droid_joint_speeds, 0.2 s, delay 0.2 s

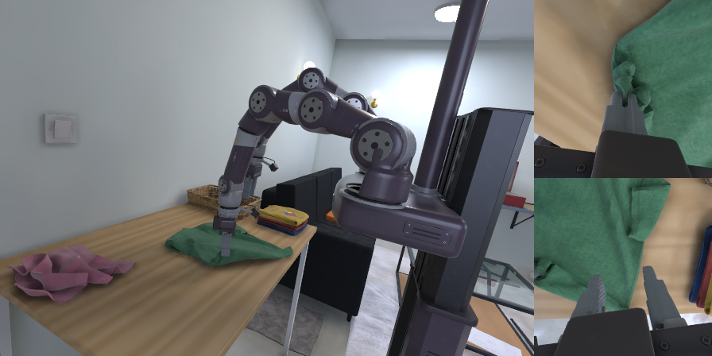R joints -8 48 5 97 0 28 0, 501 -130 192, 5 1 -100, 13 -99 0, 45. L joints -16 70 5 89 -2 20 48, 452 80 48, -6 3 -100, 50 -86 -6, 4. Torso joints 815. Base. Camera 70 758 463, 37 -91 -19, -91 -40 14

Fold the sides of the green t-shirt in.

[-0.17, 0.47, -0.01, -0.49, 0.04, -0.24, -0.05, 0.52, 0.00, 0.00, 0.00, 0.00, 0.00, 0.00, 0.00, 0.96, 0.000, 0.000, 0.000, 0.00]
